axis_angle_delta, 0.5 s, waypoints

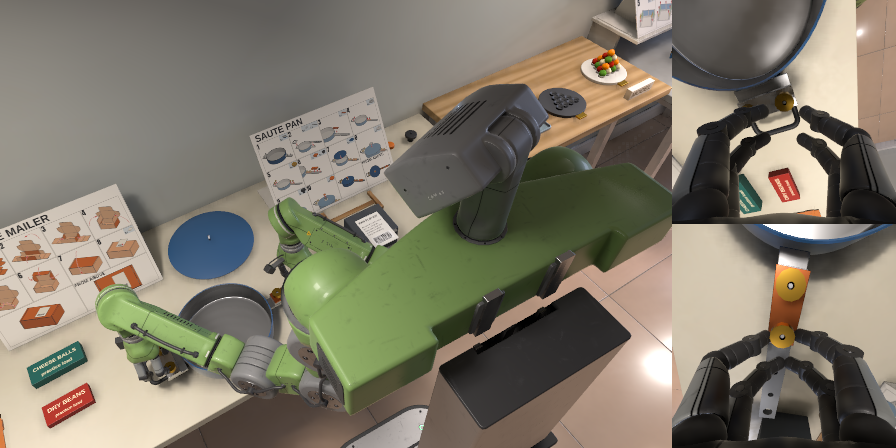R 486 108 886, 0 -1 -100, 96 28 0, 23, tips 18 -20 147, 18 18 146, -18 7 146, -18 -6 147. L 418 507 918, 0 0 -100, -97 25 0, 33, tips 18 24 146, 18 -25 146, -18 -24 147, -18 24 147. Base. Camera -262 354 2041, 57 -28 -77, -48 -88 -3

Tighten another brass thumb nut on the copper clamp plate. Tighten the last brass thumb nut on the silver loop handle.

right position: 0.1 0.1 0.1; rotation: 0.52 -0.12 0.85 0.9; gripper: 4.1; thumb: 0.1 -0.9 -0.1; index: 0.0 0.9 0.0; middle: 0.0 1.6 0.0; ring: 0.0 -1.7 0.0
left position: 0.0 0.0 0.0; gripper: 3.2; thumb: 0.0 0.0 0.0; index: 0.0 0.0 0.0; middle: 0.0 0.1 0.0; ring: 0.0 0.0 0.0
base: 0.0 0.0 0.0
